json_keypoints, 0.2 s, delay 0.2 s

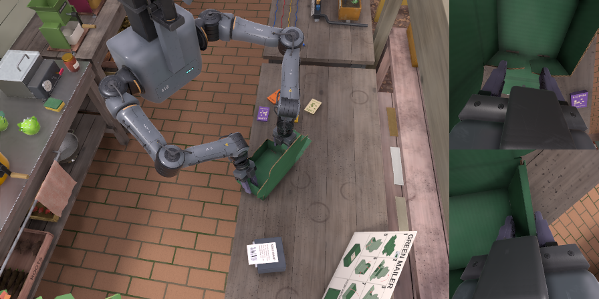R 520 -24 33, 46 -8 -88, 9 -99 14, 40. L 506 204 88, 1 0 -100, -100 -5 -1, 64. Base. Camera 995 -476 1408, -43 31 -85, 69 72 -9
{"right": {"points": [464.8, -14.3, 139.2, 517.5, 5.0, 29.0, 522.7, -53.9, 37.4]}, "left": {"points": [504.7, 203.8, 207.8, 464.0, 202.4, 87.4, 547.7, 206.4, 88.2]}, "base": [0.0, 0.0, 0.000]}

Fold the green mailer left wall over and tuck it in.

{"right": {"points": [464.2, -19.7, 133.7, 517.9, -16.1, 25.3, 520.6, -46.7, 30.1]}, "left": {"points": [503.3, 202.2, 202.2, 461.4, 200.5, 82.1, 545.3, 204.6, 82.2]}, "base": [0.1, -0.1, -0.001]}
